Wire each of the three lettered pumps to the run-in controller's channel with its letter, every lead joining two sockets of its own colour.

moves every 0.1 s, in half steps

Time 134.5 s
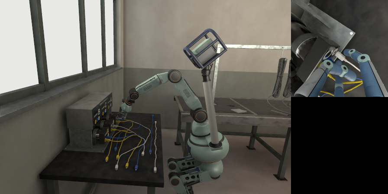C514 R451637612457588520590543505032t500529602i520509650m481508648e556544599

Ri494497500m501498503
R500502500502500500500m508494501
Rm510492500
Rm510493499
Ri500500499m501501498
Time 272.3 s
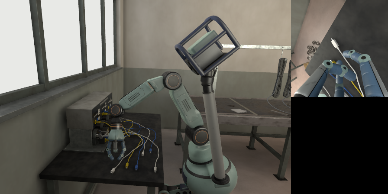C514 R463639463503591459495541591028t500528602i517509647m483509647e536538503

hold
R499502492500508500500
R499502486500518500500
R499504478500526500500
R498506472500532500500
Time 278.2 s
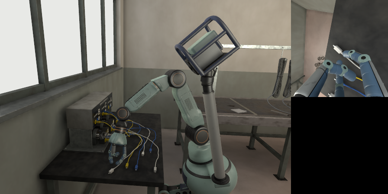C514 R462641455485591462533541585028t500528602i517509647m484509647e541536501

R484526473500520500500
R489524479500514500500
R495520488500506500500
R498514494
R498510498
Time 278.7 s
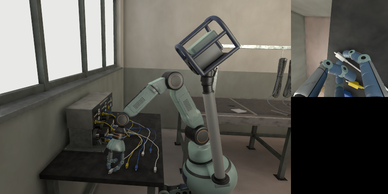C514 R459647451481591464542540581028t500528602i517509647m484509647e537538499

hold
hold
R500500500i500501500m499501500
hold
hold
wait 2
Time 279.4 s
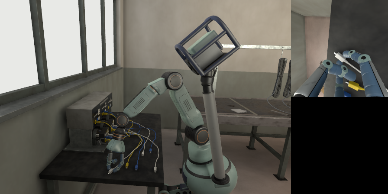C514 R459647451481591464541541581028t500528602i516509647m483509647e536538499

Ri492495500m509495500
Ri487493497m513493497
Rm515492496
Ri485493494m517492493
Ri483494493m518493493
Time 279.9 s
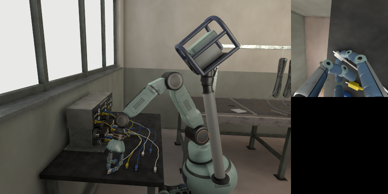C514 R459647451481591464541541581020t500528602i513504648m489503647e536538499

Ri482495492m517496493
Ri482497492m516498493
hold
hold
R500494500
R500484502500502500500
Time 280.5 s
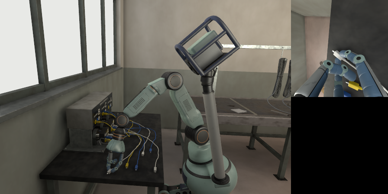C514 R459647451481591464541541581019t500528602i512502648m489501648e537538499

R501468508500506500500
R499452514500510500500
R498432524500518500500
R498420536500524500500
R499416546500528500500
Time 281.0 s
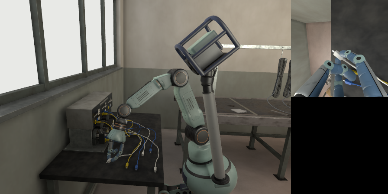C514 R459632456476591467552541575019t500528602i512502648m489501648e546533502

R496416556500530500500
R494420565500530500500
R494426570500530500500
R493436579500532500500
R492448587500532500500
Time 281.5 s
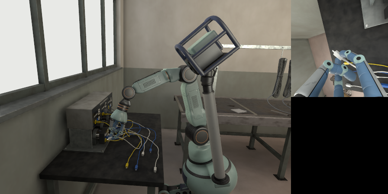C514 R457611474468591474571542557019t500528602i512502648m489501648e559529507

R492460593500530500500
R490468599502530500500
R486474599502532500500
R482478599500532500500
R478484598500532500500
